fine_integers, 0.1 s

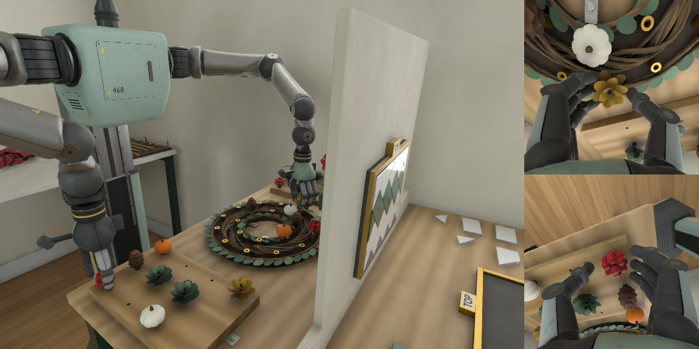R 365 -311 36, 0 0 -100, -94 34 0, 54, tips 0 -36 145, 23 35 147, 0 36 147, -23 35 147. L 576 271 36, 0 -1 -100, -87 49 -1, 49, tips 0 31 144, 23 -28 146, 0 -35 147, -23 -25 145. Base. Camera 946 -581 470, -49 80 -34, 85 53 0
36477,-31120,3637,-18102,25651,45,5386,0,-3597,14510,2303,3472,14665,0,3559,14680,-2303,3494,14665,57590,27144,3644,15836,-27097,136,4855,0,3082,14405,2303,-2818,14622,0,-3543,14678,-2303,-2541,14546,0,0,0

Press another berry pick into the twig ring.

36471,-31139,3636,-18103,25651,44,4259,0,-2892,14510,2303,2766,14665,0,2849,14680,-2303,2788,14665,57466,27174,2841,15831,-27092,96,3344,0,214,13397,2303,-1314,14234,0,-971,13992,-2303,-1363,14246,-2,9,-4
